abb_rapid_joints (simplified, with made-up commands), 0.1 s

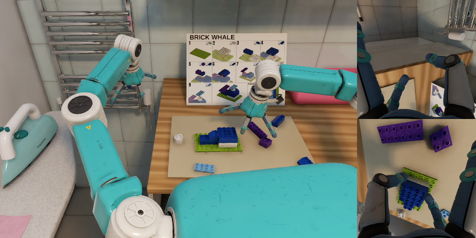R joints 99 47 -68 102 92 -87 -68, 485 -90 87, 21 11 -97, -80 58 -11, 46, tips 0 -30 123, 96 0 108, 0 29 123, -95 0 109. L joints 100 48 -68 54 -96 86 62, 681 280 140, 36 0 -93, 77 56 30, 46, tips 0 30 123, 96 0 108, 0 -30 123, -96 0 109. Torso joints 300. Base. Camera -261 229 667, 81 -10 -58, -13 -99 -1
T_ROB_R: MoveAbsJ [99.2,47.1,-68.4,102.2,92.4,-86.8,-67.6], v10, fine, tool0;
T_ROB_R: g_MoveTo 45.6;
T_ROB_R: Set_thumb [0.0,-29.7,123.5];
T_ROB_R: Set_index [96.5,0.0,108.3];
T_ROB_R: Set_middle [0.0,29.3,123.2];
T_ROB_R: Set_ring [-95.5,0.0,108.9];
T_ROB_L: MoveAbsJ [100.0,48.0,-67.9,54.5,-95.5,85.9,62.1], v10, fine, tool0;
T_ROB_L: g_MoveTo 46.2;
T_ROB_L: Set_thumb [0.0,29.9,123.3];
T_ROB_L: Set_index [96.2,0.0,108.3];
T_ROB_L: Set_middle [0.0,-29.7,123.2];
T_ROB_L: Set_ring [-95.9,0.0,108.5];
Set_torso [300.2];
Set_base [0.0,0.0,0.0];

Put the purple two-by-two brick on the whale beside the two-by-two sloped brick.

T_ROB_R: MoveAbsJ [94.6,55.4,-67.2,107.7,94.0,-86.2,-57.8], v400, fine, tool0;
T_ROB_R: g_MoveTo 45.9;
T_ROB_R: Set_thumb [0.0,-29.4,123.6];
T_ROB_R: Set_index [96.7,0.0,108.2];
T_ROB_R: Set_middle [0.0,29.7,123.1];
T_ROB_R: Set_ring [-95.9,0.0,108.5];
T_ROB_L: MoveAbsJ [99.9,48.1,-67.9,54.7,-95.6,85.8,62.2], v20, fine, tool0;
T_ROB_L: g_MoveTo 46.0;
T_ROB_L: Set_thumb [0.0,30.0,122.9];
T_ROB_L: Set_index [95.5,0.0,108.9];
T_ROB_L: Set_middle [0.0,-29.8,123.2];
T_ROB_L: Set_ring [-95.8,0.0,108.5];
Set_base [-0.1,0.0,0.0];
